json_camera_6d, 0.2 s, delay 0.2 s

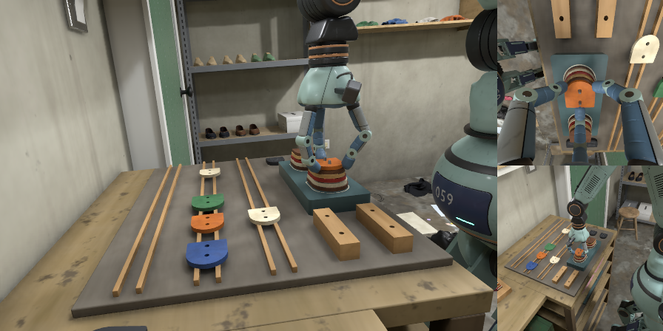R 131 -9 529, 6 96 28, -91 -6 40, 43, tips 0 -30 146, 26 14 147, -26 15 146. Base. Camera 229, -7 -96 -28
{"arm": {"position": [0.131, -0.009, 0.529], "rotation": [-0.404, 0.276, -0.872, -0.913, -0.058, 0.404], "gripper": 0.043, "thumb": [0.000, -0.030, 0.146], "index": [0.026, 0.014, 0.147], "middle": [-0.026, 0.015, 0.146]}, "base": [0.000, 0.000, 0.000]}

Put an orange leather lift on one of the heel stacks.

{"arm": {"position": [0.131, -0.009, 0.528], "rotation": [-0.403, 0.277, -0.872, -0.913, -0.058, 0.404], "gripper": 0.052, "thumb": [0.000, -0.036, 0.147], "index": [0.031, 0.017, 0.147], "middle": [-0.030, 0.017, 0.147]}, "base": [0.000, 0.000, 0.000]}
